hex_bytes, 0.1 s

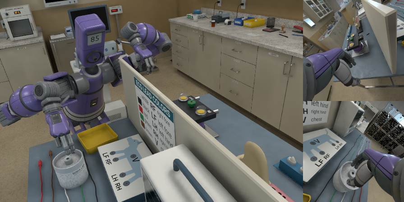R -361 542 720, 0 100 0, 43 0 -90, 44, tips 15 18 124, 24 76 125, 6 77 125, -10 40 66. L -78 451 1202, 0 100 0, -71 0 71, 45, tips 15 -17 125, 23 -77 125, 6 -77 125, -10 -40 66. Base. Camera 679, -5 47 88, 100 10 0

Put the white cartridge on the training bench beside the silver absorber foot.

7CA83C83A80A8017FD877800800800800800800800800800800800800800800800800800800880800800800800800800800800800800800800800800800
